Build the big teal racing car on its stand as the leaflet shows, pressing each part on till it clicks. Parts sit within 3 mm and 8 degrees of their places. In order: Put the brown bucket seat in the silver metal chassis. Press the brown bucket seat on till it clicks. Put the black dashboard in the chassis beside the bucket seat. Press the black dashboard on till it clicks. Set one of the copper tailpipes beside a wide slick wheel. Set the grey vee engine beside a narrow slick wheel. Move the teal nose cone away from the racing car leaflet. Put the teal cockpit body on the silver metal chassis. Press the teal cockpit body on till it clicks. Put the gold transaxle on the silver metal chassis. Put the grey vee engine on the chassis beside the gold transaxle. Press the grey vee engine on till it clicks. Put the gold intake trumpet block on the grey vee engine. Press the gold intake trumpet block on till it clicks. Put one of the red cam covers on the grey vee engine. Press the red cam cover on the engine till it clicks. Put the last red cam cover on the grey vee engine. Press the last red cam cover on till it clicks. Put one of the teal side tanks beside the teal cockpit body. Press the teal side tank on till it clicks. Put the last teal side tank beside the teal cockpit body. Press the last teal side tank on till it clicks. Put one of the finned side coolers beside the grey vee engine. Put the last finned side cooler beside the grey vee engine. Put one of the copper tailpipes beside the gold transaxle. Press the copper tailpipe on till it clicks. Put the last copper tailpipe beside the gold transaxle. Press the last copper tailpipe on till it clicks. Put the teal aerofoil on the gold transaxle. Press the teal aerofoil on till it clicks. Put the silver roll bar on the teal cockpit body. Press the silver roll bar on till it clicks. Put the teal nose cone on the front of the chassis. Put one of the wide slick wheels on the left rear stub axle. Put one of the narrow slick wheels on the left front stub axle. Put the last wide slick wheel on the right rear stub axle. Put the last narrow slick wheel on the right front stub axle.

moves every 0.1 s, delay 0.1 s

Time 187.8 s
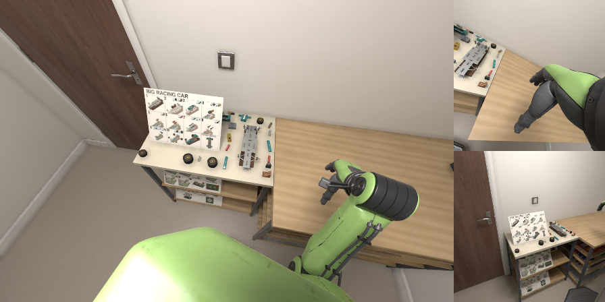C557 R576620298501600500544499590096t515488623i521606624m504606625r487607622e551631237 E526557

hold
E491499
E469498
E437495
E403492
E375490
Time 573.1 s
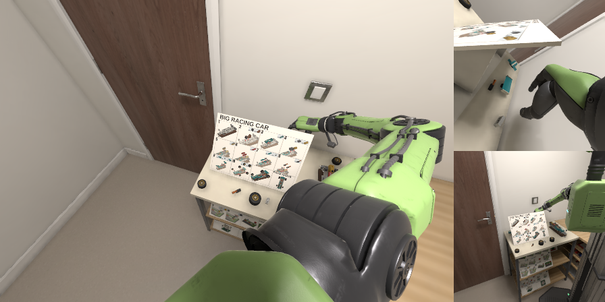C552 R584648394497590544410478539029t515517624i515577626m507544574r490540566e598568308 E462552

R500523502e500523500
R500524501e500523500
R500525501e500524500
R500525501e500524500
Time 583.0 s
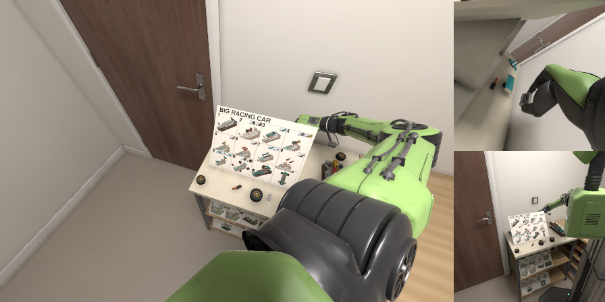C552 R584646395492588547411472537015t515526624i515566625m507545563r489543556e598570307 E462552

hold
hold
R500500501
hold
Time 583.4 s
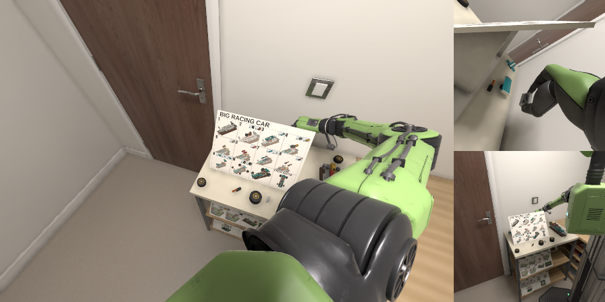C552 R583647395492588548412472537015t515526624i515566625m507545563r489543556e598572307 E462552

hold
B499500498
B495500487
B489500468
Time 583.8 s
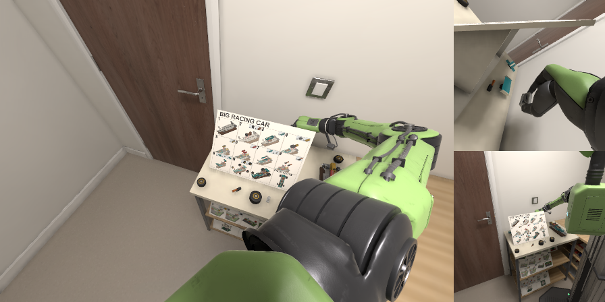C552 R583647395492588548412472537015t515526624i515566625m507545563r489543556e599572306 E462552

R503499498 B483501449
B479501436
R504499497 B478502433
B480501437
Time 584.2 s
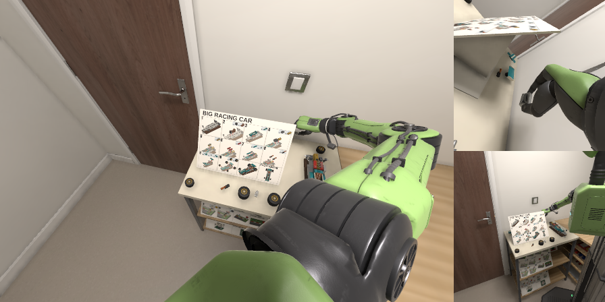C552 R584647395492588548412472537015t515526624i515566625m507545563r489543556e601572303 E462552

B484501450
B490501470
R496500502
R496500502
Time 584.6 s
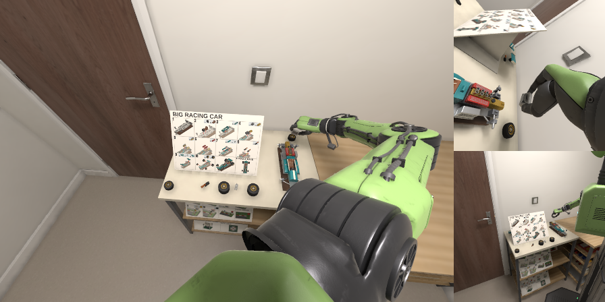C552 R584647395492587548412471537015t515526624i515566625m507545563r489543556e598572307 E462552

hold
hold
hold
hold
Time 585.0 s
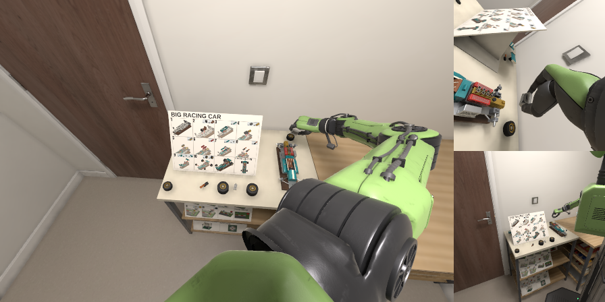C552 R584647395492588548412472537015t515526624i515566625m507545563r489543556e598572306 E462552

hold
hold
R492499508502503500500
R483499516503506499500
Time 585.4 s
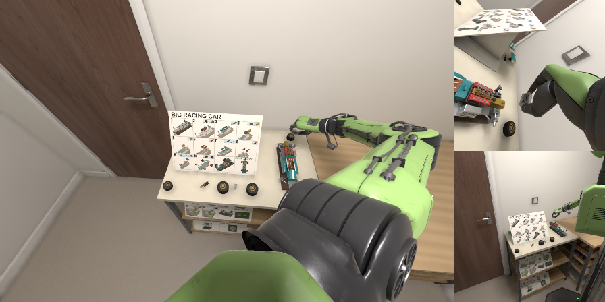C552 R583647395492587548412472538015t515526624i515566625m507545563r489543556e598572306 E462552

R474497523505510499500
R471495525506513498500
R472495522505516498500
R476497516504517499500
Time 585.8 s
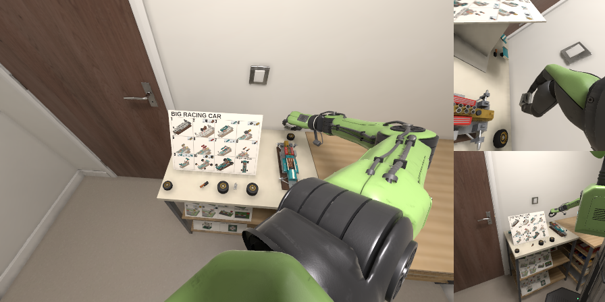C552 R573646404502584554418471549015t515526624i515566625m507545563r489543556e597573307 E462552

R483502510502518499500
R488505504501519499500
R493509498499519499500
R496510494499519499500
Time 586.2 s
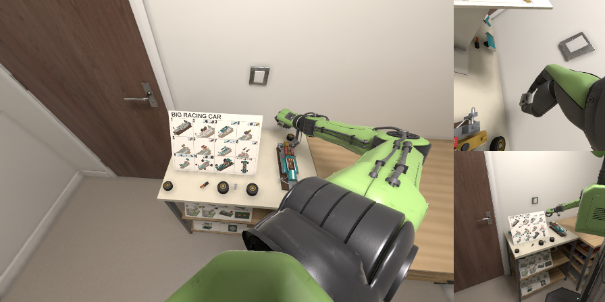C552 R567647408518583553433471568015t515526624i515566625m507545563r489543556e596579306 E462552

R498510490498519499500
R499510486497519499500
R501510483497518498500
R501510481497518498500
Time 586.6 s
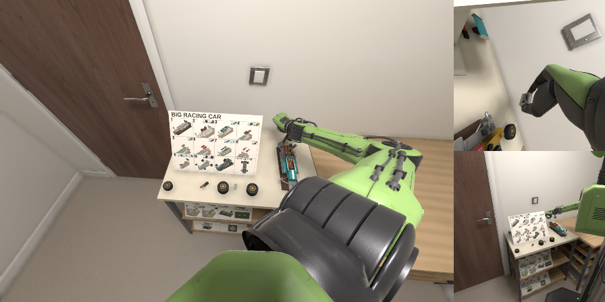C552 R567652403532584543454474585015t515526624i515566625m507545563r489543556e595584303 E462552

R501509478496519498500
R501508475496519498500
R501506472496519498500
R501505471496518498500
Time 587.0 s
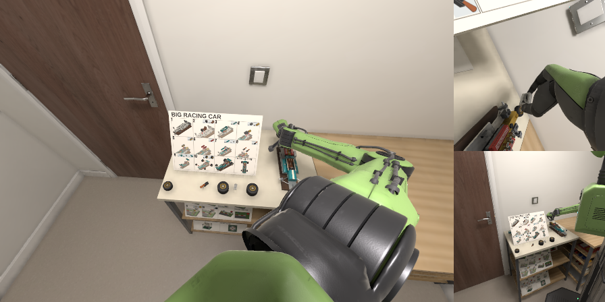C552 R568655393544585528478480595015t515526624i515566625m507545563r489543556e594590300 E462552

R501504472496516498500
R500503476497513498500
R499501482497510499500t507542480i509459479
R499500487498507499500
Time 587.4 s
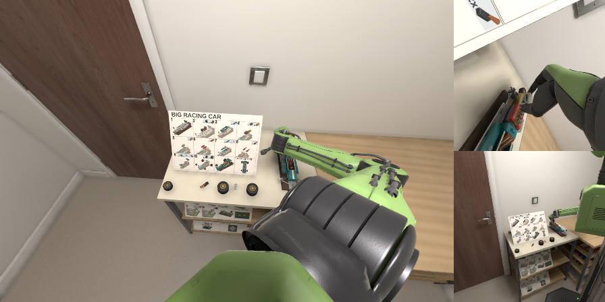C552 R569656382550585514498485599015t515526624i515566625m507545563r489543556e593594298 E462552

R499500493499504499500
R500500497
hold
hold
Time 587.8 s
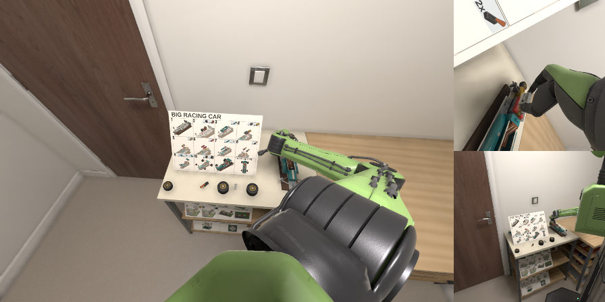C552 R569656379552585510503487599015t518526624i515566625m507545563r489543556e592595298 E462552

R500501500t503542480
R500502500499500499500
R500502499
hold
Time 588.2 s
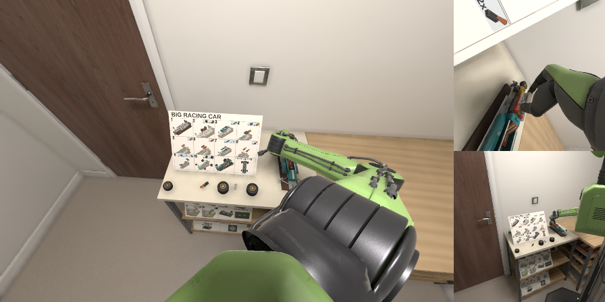C552 R569657379552585509503488599015t518526624i515566625m507545563r489543556e592596297 E462552

hold
R500500500t502542480
R500501500
R500505500e500505500
R500513500e500513500
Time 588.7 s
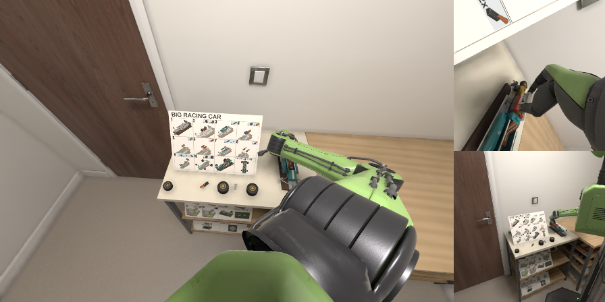C552 R569657379552585509503488599015t516526624i515566625m507545563r489543556e592596297 E462552

R499521500e500521500
R499523500e500523500
R499519500e500520500
R500511500
